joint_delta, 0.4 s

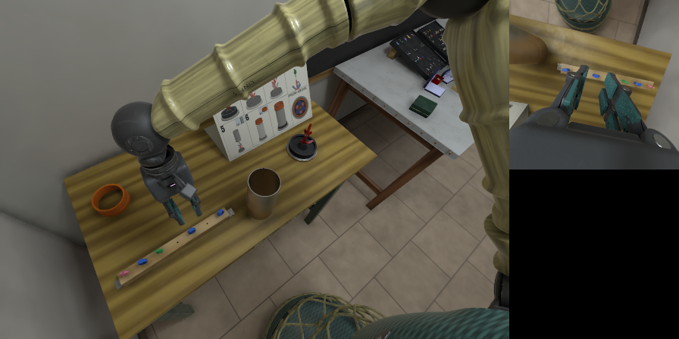R joints 129 10 52 97 143 67 71, 653 100 195, -22 3 -97, 22 98 -2, 30. Torso joints 588. Base. Camera 414 147 707, 35 -40 -85, -69 -72 6

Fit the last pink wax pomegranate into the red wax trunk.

R417427545397521523523500
